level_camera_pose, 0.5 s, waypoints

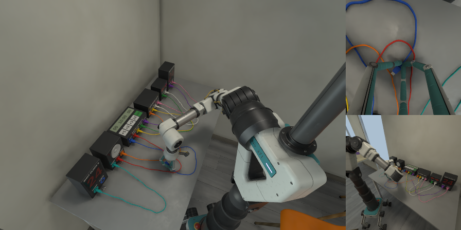R 20 1014 532, -4 100 3, -59 0 -81, 1, tips 0 -11 199, 1 2 199, -6 4 197. Base. Camera 1029, 3 73 68, 100 -4 0
R505754383496600503441500419001t500500500i500500500m500500500 B500500500

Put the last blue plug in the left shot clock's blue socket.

R510754379496600503441500419000t500511496i486491493m509494496
